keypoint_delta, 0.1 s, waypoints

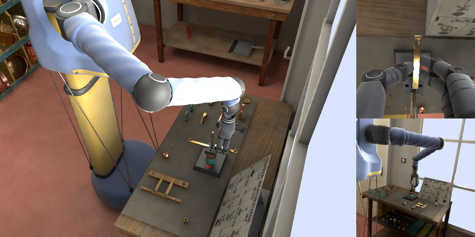R 186 1247 1014, -2 100 -6, -41 -6 -91, 6, tips 0 -14 176, 15 14 178, -15 15 177. Base. Camera 1413, -2 72 70, 100 3 0

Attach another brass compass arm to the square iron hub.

R501504501495499493499499504t500522489i500481492m500483493 B500500500
